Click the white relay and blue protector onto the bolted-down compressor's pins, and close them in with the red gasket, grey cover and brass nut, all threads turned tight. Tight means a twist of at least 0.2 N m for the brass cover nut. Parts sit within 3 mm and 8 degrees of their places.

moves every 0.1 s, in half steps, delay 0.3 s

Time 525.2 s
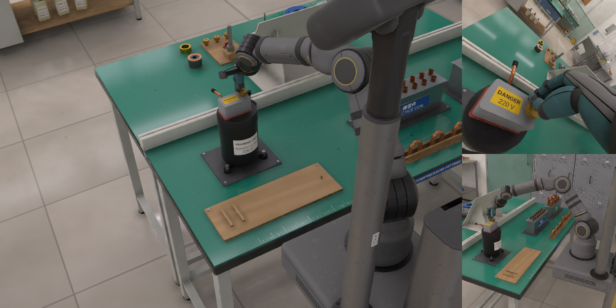C541 R489712561500600500480500598000t526546597i520549604m506550604e552648480

R509476495t489489504m500496498e494490488
Rt494494502i500498499m500495498e481490482
Rt498497502i500499500m500498500e470490477
Rt499498501e467492477
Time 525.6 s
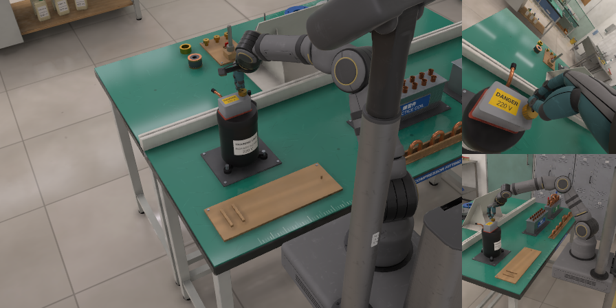C541 R490708560500600500480500598000t519540600i519550605m506552606e552647480

Rt499499502i501498501m500498501e467494477
Rt499501501m500497501e467494477
Ri500496500m500496500e466496478
Rt500501500i500498500m500500501e468498480
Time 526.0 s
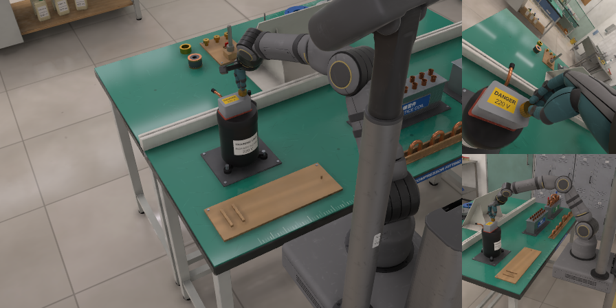C541 R490708560500600500480500598002t513534603i520548605m505547604e548645476

R501482498t500491500i500507500m500509500
R501460498504498501500t500485500i500514500m500515500
R505440491514488508500t500481500i500518500m500518500
R508428481529478515500t500481500i500519500m500519500
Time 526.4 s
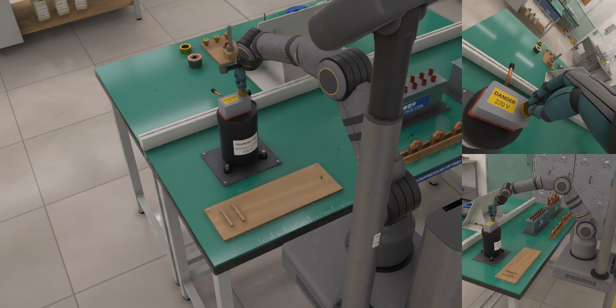C541 R490707560500600500480500598000t513534604i520545605m506544605e543645472

R515428461544466522500t500486500
R520436442557458524500
R522460426558458523500
R524484417555462520500
